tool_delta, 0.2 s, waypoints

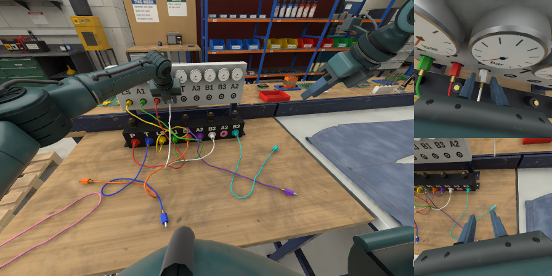R 305 154 394, -20 85 49, 92 -1 39, 32. L -164 259 580, -9 81 59, 99 0 15, 32. Base. Camera 455, 0 63 77, 100 0 0

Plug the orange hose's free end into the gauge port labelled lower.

R500500500 L495500478499500499500
